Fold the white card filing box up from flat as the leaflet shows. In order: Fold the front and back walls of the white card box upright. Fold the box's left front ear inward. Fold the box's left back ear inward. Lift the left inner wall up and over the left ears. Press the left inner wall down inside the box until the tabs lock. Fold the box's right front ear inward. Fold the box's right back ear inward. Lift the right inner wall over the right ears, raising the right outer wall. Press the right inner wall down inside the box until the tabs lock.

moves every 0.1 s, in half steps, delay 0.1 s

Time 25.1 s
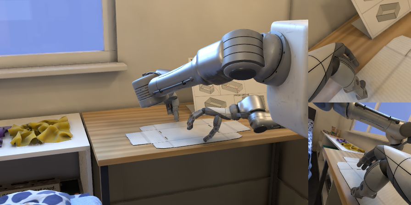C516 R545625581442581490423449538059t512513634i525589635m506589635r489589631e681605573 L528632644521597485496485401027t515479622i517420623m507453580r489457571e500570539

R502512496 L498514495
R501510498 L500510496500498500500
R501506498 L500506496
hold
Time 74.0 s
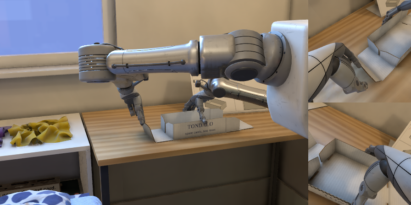C516 R544623618478596484466508594104t506464617i525636619m506634620r489636615e646595577 L489615592530593480501479402027t514479634i517419635m507453580r489456571e466540492

L466506488503496490500
L462510486506490483500i500502500e496502480
Rt500509506 L468520484508486475500i500505500
Rt500511507m499499501 L475528488511484470500
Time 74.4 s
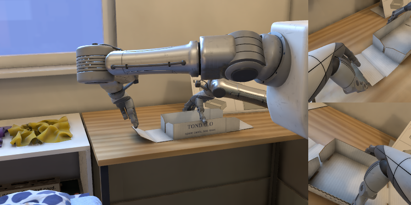C516 R544623618478596484466508594104t506464617i525636619m506634620r489636615e646596577 L483618589542590485504482402028t514479634i516417636m507453580r489456571e465541488

Rt500512507 L483536489512482468500
Rt500511507 L491538491511482470500
Rt500510506m500499500 L500538496511482470500
Rt500508505 L507538499512482472500
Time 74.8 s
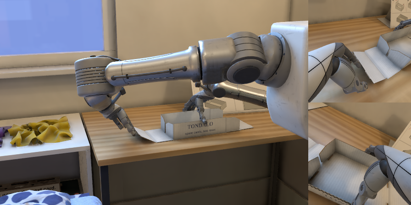C516 R544623617478596484466508594104t506465618i525636619m506634620r489636615e646596577 L481625588563578500514488402028t514479634i516419636m507453580r489456571e465550483

Rt500507504 L522534504509486478500
Rt500506504 L534524508504492487500
L540514513
L544504515
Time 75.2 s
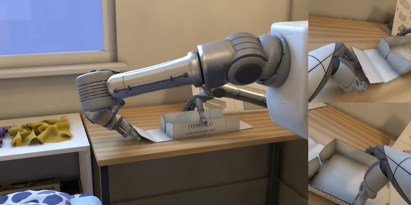C516 R543623617478596484466508594104t506464617i525636619m506634620r489636615e646596577 L486631590571570507520490402028t514479634i516419636m507453580r489456571e467557482

Rt500508505 L547490514500500500500i500500499
Rt500510506 L543478512502500501500e498480513
Rt500511507 L530468511506504505500e496476512
Rt500510507 L517466506511510510500
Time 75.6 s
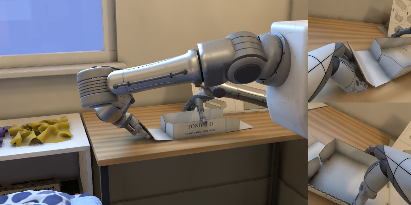C516 R543623617478596484466508594104t506464617i525636619m506634620r489636615e646595577 L495627593570571508519493402027t514479634i516419635m507453580r489456571e466553484

Rt500510506m501499500 L512472504517518515500
Rt500509506 L512478504522522520500
Rt500510506 L512482504521524521500
Rt500510507 L513482504521524521500i501500501
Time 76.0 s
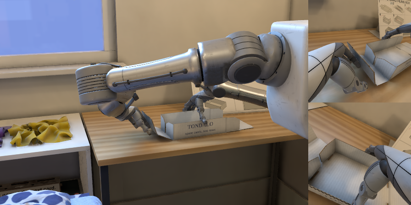C516 R543623617478596484466508594104t506464617i525636619m506635620r489637615e646596577 L496623594562578509507506400027t514479634i516419635m507453580r489456571e466553483

Rt500511507m500499501 L515482505521524521500
Rt500511507 L515484505519524521500
Rt500511507 L517484506518526522500
Rt500510506 L519484507518526522500i500499501
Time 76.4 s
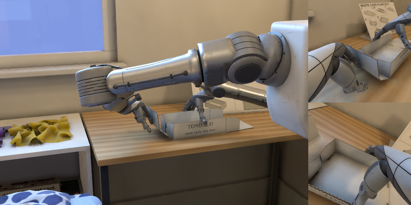C516 R543623617478596484466508594104t506465618i525636619m506635620r489637615e646596577 L498619595549586511484522404027t514479634i516420635m507453580r489456571e466554483

Rt500509505 L519484507518526522500i500498500
Rt500508505 L518484509515524523500
L520484510515524523500i501498500
Rt500507504 L521484511515526523500
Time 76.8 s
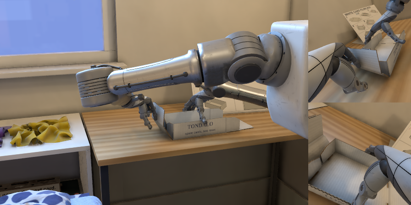C516 R544623617479596484466508594104t506465617i525636619m506635620r489636615e646596577 L501617597537592514465528410027t514479634i516420635m507453580r489456571e466554484

Rt500506504 L523482512513526524500e502492523
L527480513512526526500
L530480515512524526500i500498500
Rt500507505 L533482514512524526500
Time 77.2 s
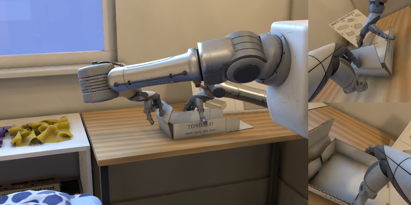C516 R543623618478596484466508594104t506464617i525636619m506634620r489636615e646596577 L506613601521596518441527424027t514479634i517420636m507453580r489456571e467552489

Rt500508506 L535482515510526525500
Rt500509506 L535486515509526527500i499498500
Rt500510506 L539488517509524527500
Rt500511507 L539490517507524526500t500499500i499499500
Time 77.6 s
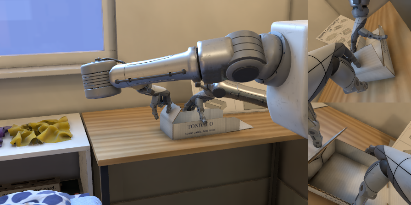C516 R543623618478596484466508594104t506464617i525636619m506634620r489636615e646596577 L512610604505597523423518438027t514479634i516420635m507453580r489456571e468551496

Rt500511507 L535494515505522525500i500499500
Rt500510506 L529498514504522524500t500497499i500501500
Rt500509506 L521500511503520521500t500496499i500502500
Rt500508505 L516502508501518521500t501487497i501511498m500500498r500500498
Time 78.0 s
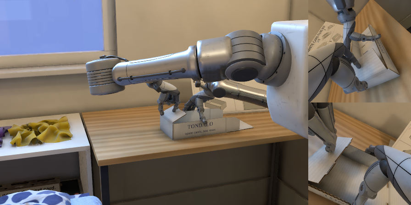C516 R544623617478596484466508594104t506465617i525636619m506635620r489636615e646595577 L518609608492596526412505452022t514476634i516423635m507453580r489456571e470551503

L513504506500516518500t502475494i503522494m500500496r500500497
Rt500507505 L511506505500514513500t502472491i504526491m500500497
L510516503501508507500t500488496i502511496m500500499
Rt500507504 L508526502500502504500t497508503i498491504m500500502r500500502
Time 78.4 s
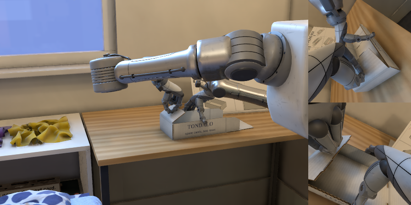C516 R544623618478596484466508594104t506464617i525636619m506635620r489636615e646595577 L519610609485595528408497461000t518455629i519444629m507453577r489456568e471550507

Rt500509506 L506536501496498507500t496521505i497479506r500500503
Rt500510507 L506542501496494513500t496521504i497476506m500500502
Rt500510506 L506544501491492522500t497518503i499480503m499500502
Rt500508505m500499500 L504544502488488530500t498515502i500496501
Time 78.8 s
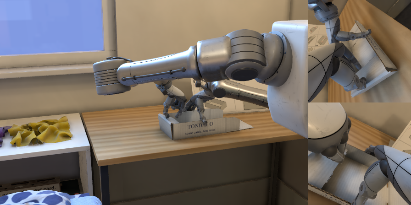C516 R544623617478596484466508594104t506465618i525636619m506635620r489636615e646595577 L521615609477594526409489459017t515471632i516422635m507453579r489457571e473553509

Rt500506504 L499550497488488530500t498508502i500503500
Rt500505503m500499500 L494554495488490523500t499506502i500506499
L484556492491492513500t500502502i500506499
Rt500504502 L477560488494494504500t500499502i499500500
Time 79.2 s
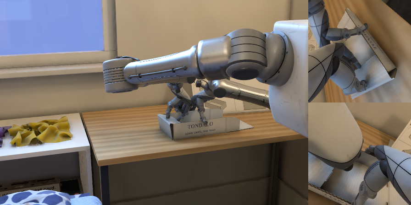C516 R544623617478596484466508594104t506465618i525636619m507635620r489637615e646595577 L523617610456588517417467455023t514477632i516422635m506454580r489456571e477554518

L470562488t501494502i500499500
L469564487t500497501i501506499
R495504502500500500500t500503502 L495504502500500500500m500499498r500500498
L495506502499500497500t500497501
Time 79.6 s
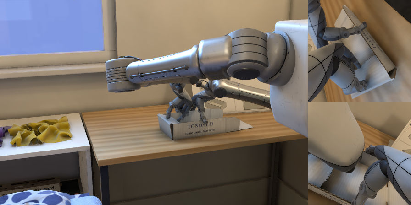C516 R544623617478596484466508594104t506466618i526636619m507635620r489637615e646595577 L523618610451586516419462455023t514476633i516422635m506453580r489456571e479555520

Lt499498500m500500498r500500498
Lt500496500i500504500
R503502495 Lt500497500m500500499r500500499
R502502496502500501500t500504503 L498504495t500497500
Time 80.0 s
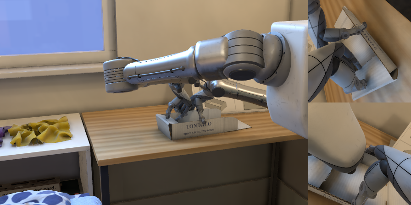C516 R543623618479596483466509594104t506465618i525636619m506635620r489637615e645595577 L522618611452586516418463456018t515474633i517426635m506453577r489456569e478555520

Lt500497499
Rt500502501m500499500 L498504495499496502500t500497499
R504504497t500501500i500499500m500499500 L496502491492488512500t499497499
R503506499t500499500i500501500m500501500r500501500 L490498488490484515500t499499500
Rt500499499i500501499m500501499r500501499 L481494488495490506500t499501501i500502500m500500501
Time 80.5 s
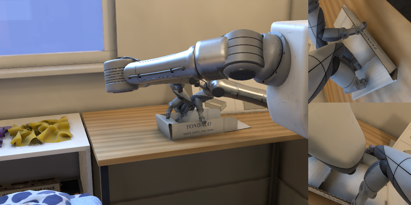C516 R543623617479596483466509594104t506465617i525635619m507635620r489637615e645595577 L522618609448585511422458453016t515472633i517425635m506453577r489456568e479554522

R503508499t500499499i500502498m500501498r500501498 L475494488501498494500t499505501i500498500m500500502r500500502
Ri500501499m500501499 L474498489505504485500t499507501i500495500m500500502r500500503
Rt500501501 L476502490509508478500t499504501i500500499m500500502
Rt500502502r499500501 L479504492509508473500t499505500i500500499m500500502
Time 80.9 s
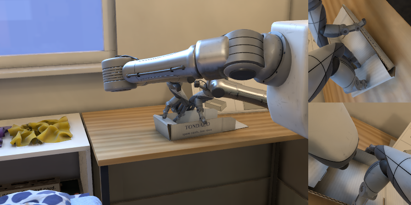C516 R543624618479596483466509594104t506461615i526638617m507637618r490639612e645595577 L518617608452587512421462452025t514476634i516418636m506453579r489457570e477553518

Rt500501500i499498501m500500499r499501500 L481508493510510471500t499505500i500501500
Rt500505504i499495503m500498501r499500500 L482514496511510470500t499507500i501501500
Rt499506504r499498501 L481520497512510468500
Rt499505504m500497501 L482526500510510467500t499507501
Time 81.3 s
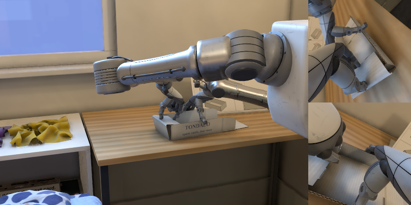C516 R543624617479596483466509594104t506461615i525637617m507637618r489640612e645595577 L516616607471593522412483456027t514478633i516416635m506453580r489456571e472553508

Rt499505503r500499500 L486532502510512467500t499503501
Rt499504503i500498501 L487536503512512468500t500496501i501505500m500500499r500500499
Rt499504503 L494538508511510470500t501482498i501514498m500500497r500500497
Rt499505503m500499501r500501500 L514522512508508475500t504460493i503527494m500500496r500500497
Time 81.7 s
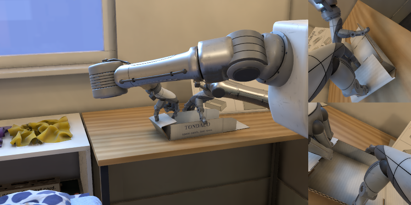C516 R543624617479596483466509594104t506462615i525636618m507636618r489638612e645595577 L514618606492595531408505462040t512492634i517418635m506453580r489456571e470555502

Rt499506505 L530510508505506485500t505456491i503524493m500500496r500500497
Rt499507505 L531506504500502496500t505456487i503522491m500500497r500500497
Rt499507505 L524506501495496506500t503466488i502514494m500500497r500500497e505492518
Rt499506504 L518506500492492516500t501477494i501507499m500500497r500500497
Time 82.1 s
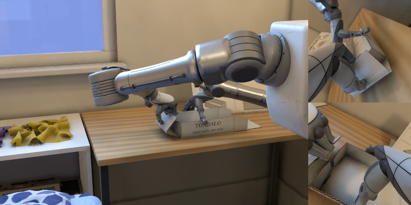C516 R543624618479596483466509594104t506461615i525636618m507635619r489639612e646595577 L517621609501594533407513465001t516466631i519444629m507453574r489456566e472557504

Rt499507505 L516504499490492524500t500489498i500503500r500500499
Rt499507505i501499501 L516504499488490528500t500499499i500501499m500500501r500500501
Rt499507505 L514502498489490526500t500502499i500500498r500500502
Rt499507505 L510500498496494513500i500499499
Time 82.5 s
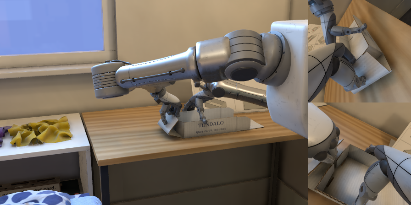C516 R543624618479596483466509594104t506461615i525636618m507635619r489639612e646595577 L518622609481595525409492459002t516466632i519444629m507453573r489456565e473554509

Rt499507505 L504498497500498504500t500501500i500499500
Rt499507505 Lt500501500i500499500
Rt499507505 Li500499500
Rt499507505
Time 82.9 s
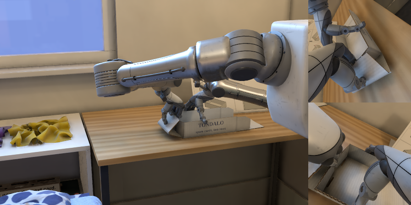C516 R543624618479596483466509594104t506461615i526636618m507635619r489639612e646595577 L518622609476594524410488457004t516468631i519443629m507453574r489456566e473555509

Rt499507505i500499500 L498496499t500502500i500498500
Rt499507505 L491486496
Rt499507505 L483476494499498497500t500502500i500498500m500501501
Rt499507505 L481470493496494494500
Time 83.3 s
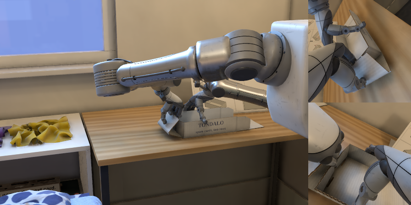C516 R543624618479596483466509594104t506461615i525636617m507635619r489639612e646595577 L517621608477594524410488457006t516469631i519441629m507453574r489456566e473554509

Rt499507505 L485470495495490488500t500499500i499500500
Rt499507505 L487470498492486480500
Rt499507505 L491470500489484477500t500501501i499494503m500499501r500500501
Rt499507505 L494472499488482474500
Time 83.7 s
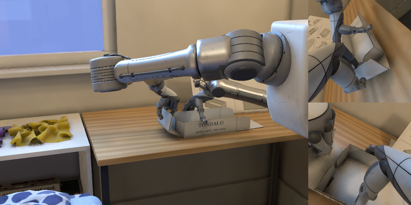C516 R543624618479596483466509594104t506461615i525636617m507635619r489639612e646595577 L514614607486597518413497450007t516469631i518439629m507454575r489456566e471549506

Rt499507505 L496470500488480474500t500502501i500495502m500500501r500500501
Rt499508505 L496472500490480475500t499504501i499492502m500500502r500500503
Rt499508505 L500472500490482475500t499505502i498491503m500500502
Rt499508505 L504472500488482474500i498492502m500500502
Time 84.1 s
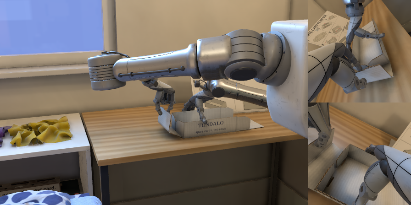C516 R543624618479596483466509594104t506461615i525636617m507635619r489639612e646595577 L513609607501600510421507439013t515472633i518432632m507453576r489456568e470548505

Rt499507505 L509476500487480476500t499503501i499495502m500500502r500500501
Rt498507505 L513480502488480474500i500497501m500500502r500500501e501500503
Rt498507505 L514484503491484478500m500500502r500500501e501500503
Rt498507505 L511490501495490488500i500499500
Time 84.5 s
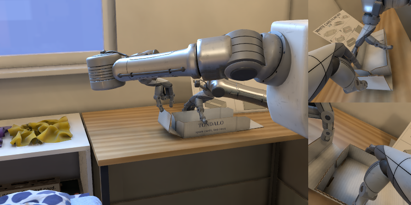C516 R543624618479596483466510594104t506461615i525636617m507635619r489639612e646595577 L515604607519598503433515428023t514477634i516422636m507453579r489456570e470547504

Rt498508505
Rt498508505
Rt498508505
Rt498508505 L504500500t501498500i500503500
R501506498t498508505i501500501 L507500504t500494499i500506499
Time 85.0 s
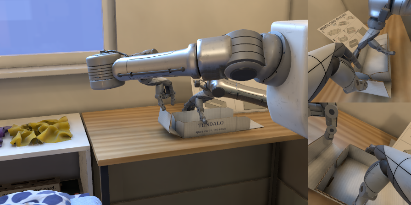C516 R543624618479596483466510594104t506461615i525636617m507635619r489639612e646595577 L516603607524597501437517424023t514477634i516421636m507453580r489456571e470547504

Rt498508505 L509500504t500499500i500501500
R501508498t498507505 L511500505t501498500i500502500
Rt498507505i500498501 L511500505t500493499i500507499m500499499r500500499
Rt498508506 L511500505t500501500i499500500m500499500r500500501
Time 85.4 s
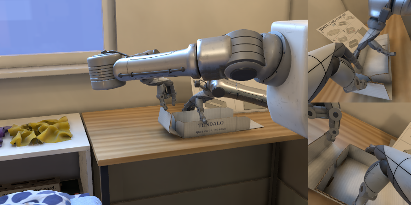C516 R543624618479596483466510594104t506461615i526638617m507635619r489639612e646595577 L518603608524597501437517425018t515473634i517425635m507453580r489456571e470548505

Rt499508506 L511500505500502500500t500499500i499501500r500500501
Rt499508506 L511500505t500498501i500503501m500500501
Rt499508505 L510500507
Rt499508505 L510500507t501496500i501505500
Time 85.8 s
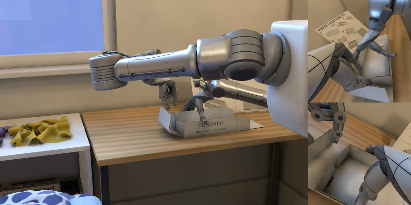C516 R543624618479596483466510594104t506461615i526637617m507635619r489639612e646595577 L520603610524597501436517425012t515469635i516430636m507453580r489456572e471549507

Rt499508505 L509506504499500502500t500497499i500504499
Rt499508506 L506522501t501486496i502514496m500500498r500500498
Rt499508506 L502534501t500499500i500502500m499500500r500500499
Rt499508506 L495538497t500499500i500501500
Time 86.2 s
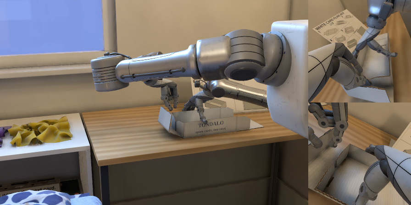C516 R543624618479596483466510594104t506461615i526637617m507635619r489639612e646595577 L521607610524597500436516425000t517461632i518440634m507453579r489456571e472550509

Rt499508506 L489536495t501489497i502511496m500500498r500500498
Rt499508506 L487534494t499502501i499497501m500500501r500500501
Rt499508505 L489534495m500500501
Rt499508505i499499501 L495536497t499507502
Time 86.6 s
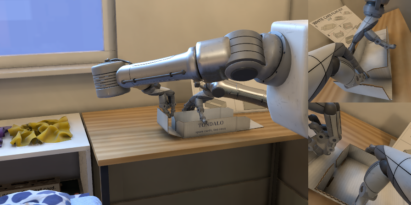C516 R543624618479596483466510594104t506461615i526637617m507635619r489639612e646595577 L518616610524597500436516425001t517462634i517437635m506453580r489456571e473555508

Rt499508505 L498538499e507518504
Rt499508506 L501536498e507518504
Rt499508506 L501534498i500499500e508518506
Rt499508506i500498501 L499532497
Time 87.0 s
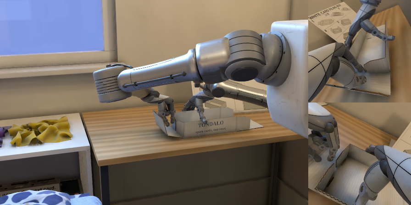C516 R543624618479596483466510594104t506461615i525637617m507635619r489639612e646595577 L518623609524597500436516425004t516464634i517435636m506453580r489456571e473558508

Rt499507505 L496528498
Rt499508505 L496524498
Rt499508505 L498520499
Rt499508505 L501518498
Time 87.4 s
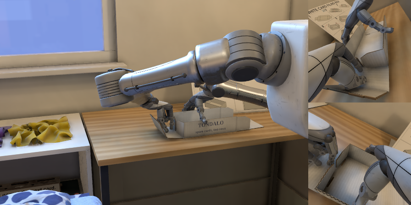C516 R543624618479596483466510594104t506461615i525637617m507635619r489639612e646595577 L517629609524597500436516425005t516464634i517435635m506453580r489456571e475561508

Rt499508506 L501518498
Rt499508506 L501516498
Rt499507505 L501520498
Rt499507504
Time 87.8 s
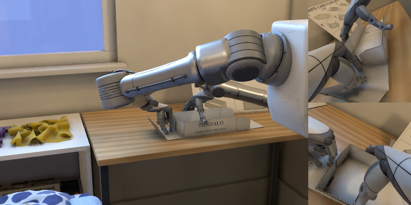C516 R543624617479596483466509594104t506462616i525637617m507635619r489639612e646595577 L517631609523597501436516425003t516463633i517435635m506453580r489456571e475563508

Rt499506504 Lt499503502
Rt499507505 L504518502t499505502
Rt499507505
R500506500t499507505 L504520500t499506502
R504500502502504501500t498507505e506498505 L503520499t499506502
R512494504t498507504e517492515 L502522496t499507502
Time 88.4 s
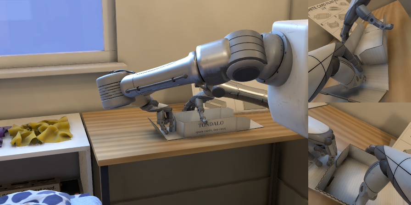C516 R543624617479596483466510594104t506462616i526637617m507635619r489639612e646595578 L516631609523597500436515425002t517462634i517435635m506453580r489456571e475563509

R523494507504504502500t498506504e530490520
R534496512t498504503i500498502m500497502 L502522496t499509502
R540498513t498503502i500498502 Lt498510502
R542500514t498502501 Lt498511503
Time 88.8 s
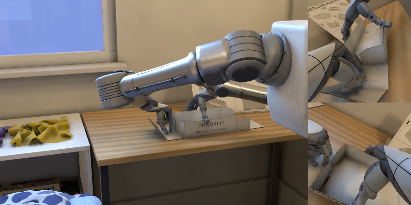C516 R547623619478596484469508595104t506465618i526636618m507635619r489639612e651593581 L516631609523597500436516425001t517461633i517435635m506453580r489456571e475563508

R542502514t498501500m499498501e531514495 L504520497t498512503
R540504513t498501500e528514494 Lt498513503
R532506512t499501500m499499500
R522510509t499502501i499500500 Lt498514503
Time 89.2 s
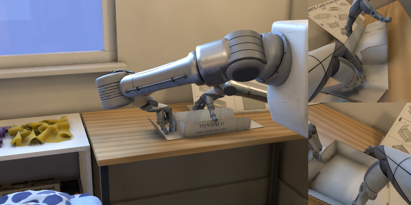C516 R556622622478596484469508595104t506462616i526635619m507634620r489639612e657596580 L516631609523597501436516425001t517461634i517435635m506453580r489456571e475563508

R509514504t500503502
R504516502t499506505 Lt497515503
R502516501t499508506i500498501m500498501 Lt497516503
Rt499508506
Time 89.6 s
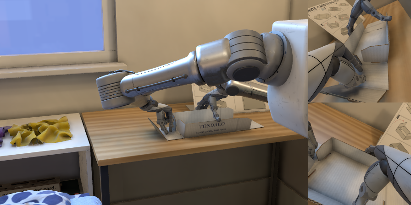C516 R558623622478596483469509595104t506460614i525636618m507635619r489639612e659596580 L516631609523597501436516425001t517461634i517435635m506453580r489456571e475563508

Rt499508506i500498501 Lt497517503
R501514503504498502500t499508506
R501512503t499509506i499499500 Lt497518503
R502510505t499509507
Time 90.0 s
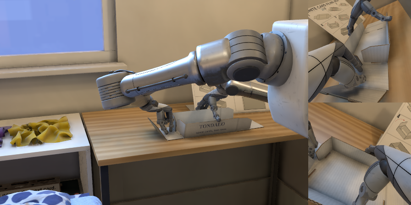C516 R558623622479596483469510595104t506460614i526635619m507635620r489639612e659596580 L516631609523597501436516425002t517462634i517435635m506453580r489456571e475563508

R501508507t499509507 Lt497519503
R500508509t500510507 Lt497519503
R498508508t500510507 L503518495t497520503
Rt500510507 L504508496
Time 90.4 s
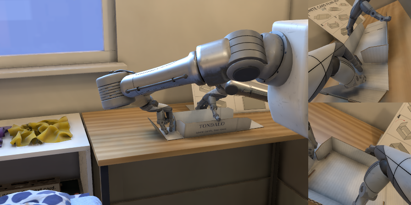C516 R558623623479596483469510594104t506460614i525635618m507634620r489639612e658595581 L516631609523597501436516425002t516462634i517435635m506453580r489456571e475563508

R501508503t500510507i500500501 L504492496t497520502
Rt500510507 L504478496t497519502
Rt500510507 L505460498
Rt500510507i501498501m499500500 L511436501t501495499e489464499
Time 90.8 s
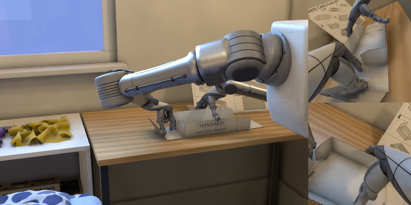C516 R557623624479596482469511594104t506460614i525636618m507633620r489639612e658595581 L517629609523597500436516425019t514479636i517435635m506453580r489456571e475562508

Rt499510507 L511420501t503486498e487456498
Rt499510507 L504412500t503485498e488456496
Rt499510507 L495416497503500499500t501492499i499497500e489462495
Rt499510507m501500500 L481426493509506500500e489470490
